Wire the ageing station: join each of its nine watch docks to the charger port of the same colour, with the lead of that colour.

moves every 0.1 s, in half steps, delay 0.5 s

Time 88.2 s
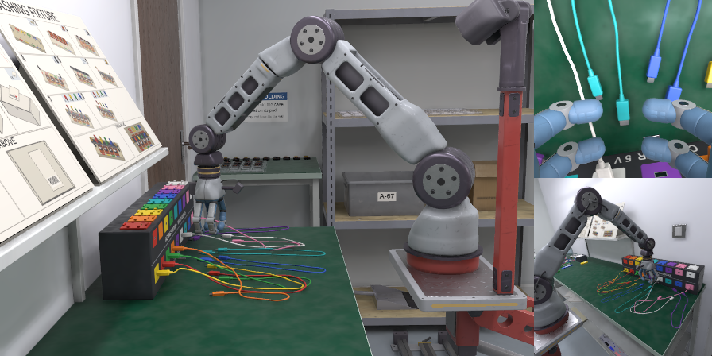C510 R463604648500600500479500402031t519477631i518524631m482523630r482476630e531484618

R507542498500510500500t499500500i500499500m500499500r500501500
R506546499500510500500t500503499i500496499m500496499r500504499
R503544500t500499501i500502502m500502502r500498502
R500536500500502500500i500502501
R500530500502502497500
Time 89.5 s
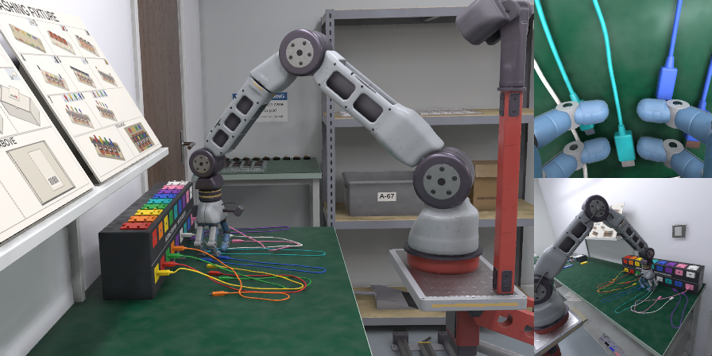C510 R464619648503600503472504404019t519483629i518518630m482518630r482482630e524491620

Rt500503501i500495500
Rt500504501i500495500
Rt500504500i500495500
Rt500504500i500495500
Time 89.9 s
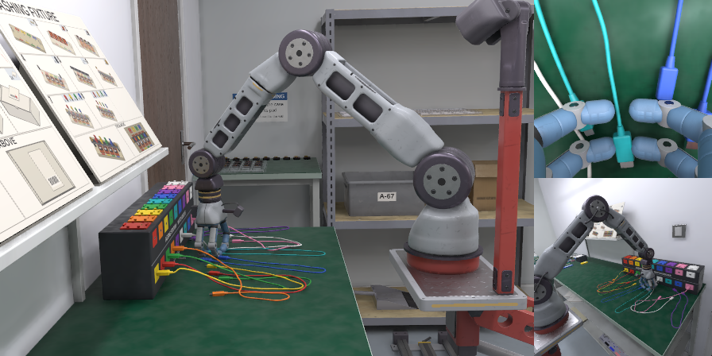C510 R464620648504600503472504404010t519487629i518513630m482514631r482485631e524491620

Rt500504500i500495500
Rt500504500i500495500
Rt500504500
Rt500505500
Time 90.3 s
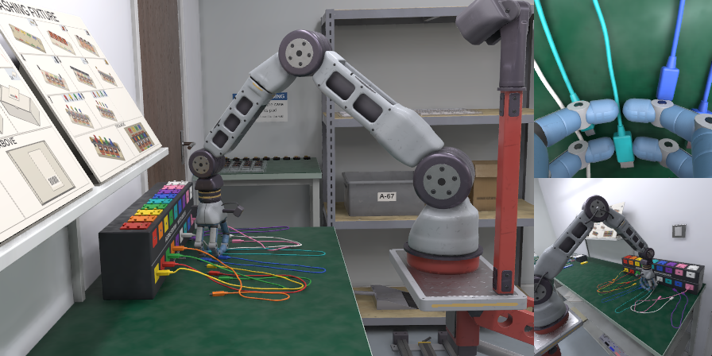C510 R464620648504600503472504404002t519490631i518507631m482516631r482484631e524491620

Rt500504497i500492495m500494497r500506497
Rt500512491i500482486m500483490r500517490
Rt500518485i500473476m500475482r500526482
Rt500520485i500472474m500474481r500526481
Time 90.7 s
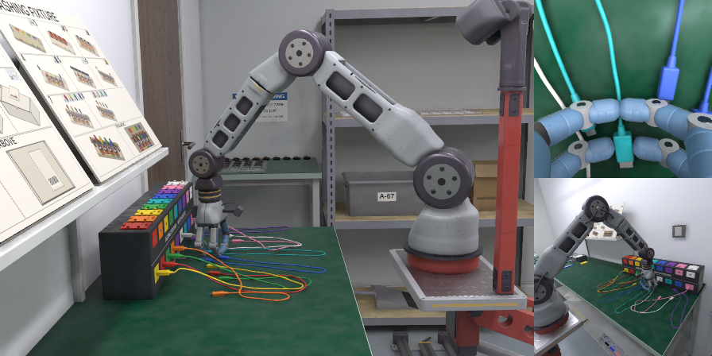C510 R464619648504600503472504404000t519491631i518504632m482516631r482484631e524491620

hold
hold
hold
R501494498
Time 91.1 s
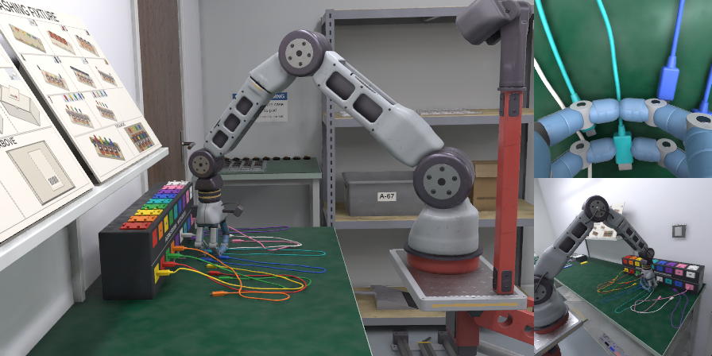C510 R464620648504600503472504404000t519491631i518504632m482513629r482486630e524491620

R501474498
R501450498499496502500
R499438504499490502500i500471474
R499442532498486503500
R498456559499482504500
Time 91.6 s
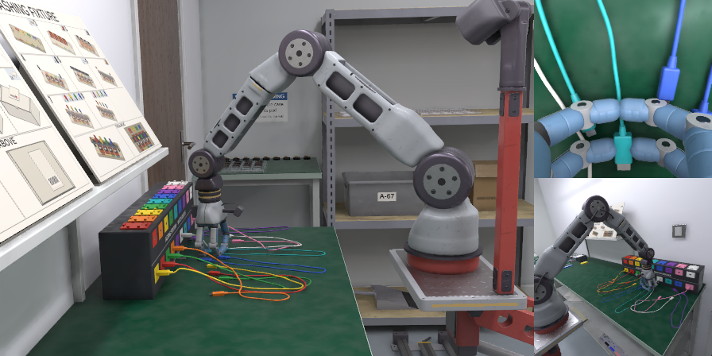C510 R464620648504600503472504404000t519491631i518504632m482513629r482486629e524491620

R497474580499480504500t500519484r500527481
R495492586499480504500
R494506581498482503500
R490514563498486503500
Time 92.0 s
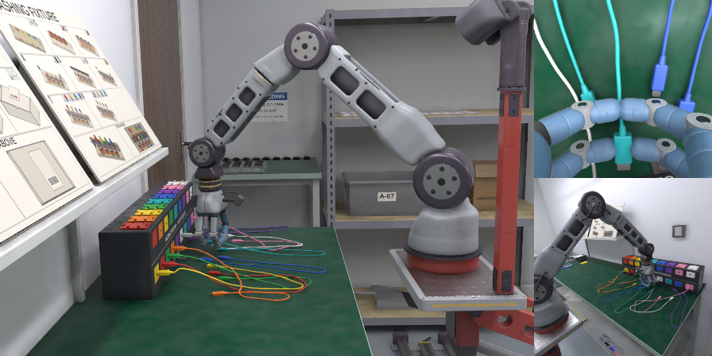C510 R464611648503600503475503403000t519492631i518504632m482513629r482486629e528486619

R485524539500492503500
R484526518
R488518506
hold
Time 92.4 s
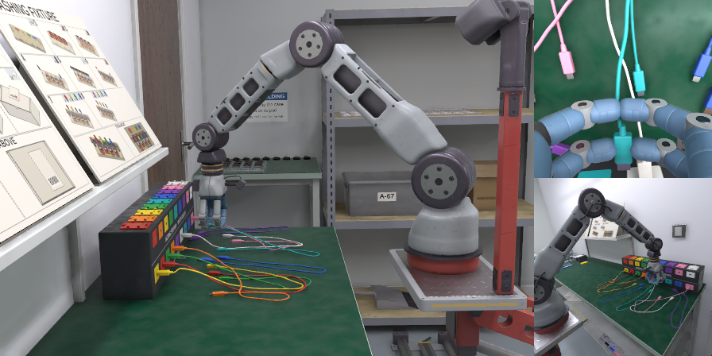C510 R464605664500600502489502401000t519492631i518504632m482513629r482486630e531486626

hold
hold
hold
R487498500
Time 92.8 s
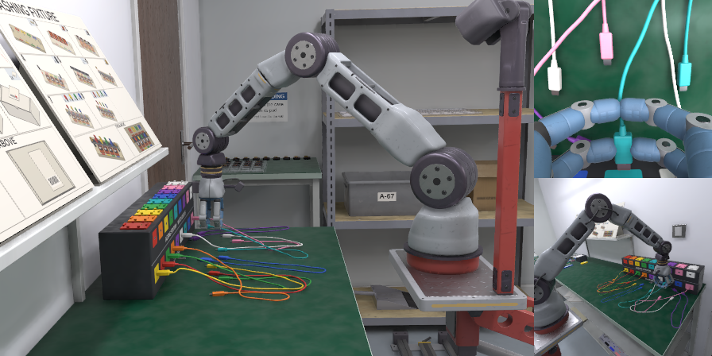C510 R461609673498600501496501400000t519492631i518504632m482513629r482486630e529492632

R474498501
R470500500
R476504499
R480508500
R484508501
